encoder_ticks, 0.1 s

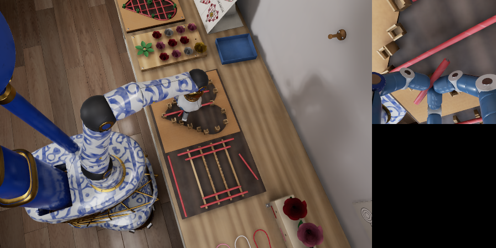R joints -34 13 -21 100 7 73 71, 439 121 71, -9 1 -100, 50 -86 -6, 4, tips 0 -14 132, 6 5 132, -6 4 132. Torso joints 286. Base. Camera 258 -270 1092, 15 31 -94, 95 -29 6
1656,2192,1807,3185,2124,2882,2858,4,0,-14,132,6,5,132,-6,4,132,286,0,0,2048

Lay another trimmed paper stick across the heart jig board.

1667,2182,1837,3196,2120,2894,2695,0,0,-10,130,2,1,129,-2,1,129,286,0,0,2048
